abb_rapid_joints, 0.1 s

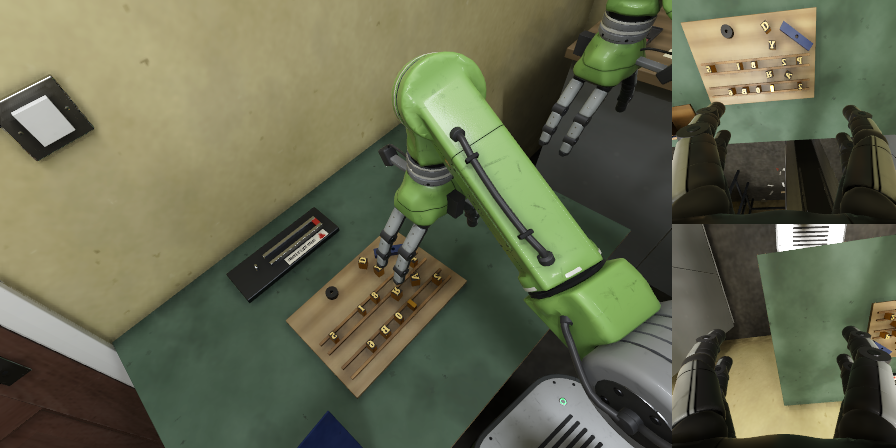R joints -2 -40 95 62 107 163 19, 423 -185 229, 0 0 -100, 0 100 0, 126, tips 18 -74 147, 18 74 147, -18 74 147, -18 -74 147. L joints -6 -35 89 63 112 157 -152, 432 159 208, 0 0 -100, 0 -100 0, 126, tips 18 74 147, 18 -74 147, -18 -74 147, -18 74 147. Torso joints 830. Base. Camera 201 406 703, 56 -26 -79, -58 -80 -16
T_ROB_R: MoveAbsJ [-2.3,-39.6,95.2,62.3,106.8,162.9,19.1], vmax, fine, tool0;
T_ROB_R: g_MoveTo 126.1;
T_ROB_R: Set_thumb [18.4,-73.8,146.7];
T_ROB_R: Set_index [18.4,73.6,146.7];
T_ROB_R: Set_middle [-18.4,73.6,146.7];
T_ROB_R: Set_ring [-18.4,-73.6,146.7];
T_ROB_L: MoveAbsJ [-6.1,-35.1,88.7,62.6,111.9,157.3,-152.0], vmax, fine, tool0;
T_ROB_L: g_MoveTo 126.1;
T_ROB_L: Set_thumb [18.4,74.0,146.6];
T_ROB_L: Set_index [18.4,-74.1,146.5];
T_ROB_L: Set_middle [-18.4,-74.1,146.5];
T_ROB_L: Set_ring [-18.4,74.1,146.5];
Set_torso [830.3];
Set_base [0.0,0.0,0.0];

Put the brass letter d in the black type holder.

T_ROB_R: MoveAbsJ [-2.4,-40.3,95.4,62.8,106.7,163.0,19.1], vmax, fine, tool0;
T_ROB_L: MoveAbsJ [-6.1,-35.7,88.9,63.2,111.9,157.3,-152.1], vmax, fine, tool0;
Set_base [25.8,-11.8,-0.7];
